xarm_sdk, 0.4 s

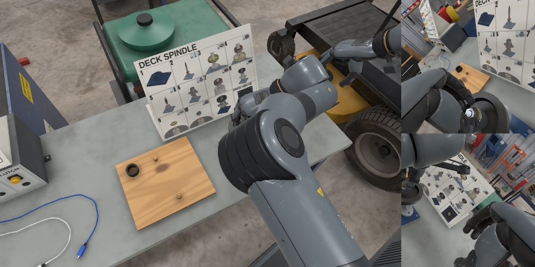R 479 -249 285, 1 0 -100, 98 18 1, 44, tips 17 17 123, 26 77 125, 6 77 125, -13 40 67. L 558 -17 188, 2 1 -100, -50 -87 -1, 23, tips 17 -27 124, 25 -66 125, 6 -67 124, -13 -40 67. Base. Camera 280 351 822, 43 -30 -85, -59 -81 -1
right.set_servo_cartesian([479.4, -248.6, 284.6, 179.6, 0.2, 100.3])
right.set_gripper_position(387)
right.move_thumb(16.9, 16.7, 123.1)
right.move_index(26.3, 76.9, 124.8)
right.move_middle(5.6, 76.7, 124.6)
right.move_ring(-13.1, 40.3, 66.7)
left.set_servo_cartesian([557.8, -17.0, 188.4, -179.2, -0.6, -29.9])
left.set_gripper_position(200)
left.move_thumb(16.9, -27.2, 123.7)
left.move_index(25.2, -65.7, 124.7)
left.move_middle(5.6, -66.8, 124.2)
left.move_ring(-13.1, -40.2, 66.6)
base.move(0.0, 0.0, 0.0)

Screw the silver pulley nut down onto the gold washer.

right.set_servo_cartesian([479.4, -248.2, 284.8, 179.6, 0.3, 100.3])
right.set_gripper_position(384)
right.move_thumb(17.0, 16.6, 123.1)
right.move_index(26.2, 76.2, 124.9)
right.move_middle(5.6, 76.6, 124.6)
right.move_ring(-13.3, 40.4, 66.2)
left.set_servo_cartesian([557.7, -16.0, 188.2, -179.1, -0.5, -35.5])
left.set_gripper_position(137)
left.move_thumb(16.9, -27.2, 123.8)
left.move_index(24.9, -57.7, 124.7)
left.move_middle(5.6, -60.4, 124.7)
left.move_ring(-13.2, -40.1, 66.6)
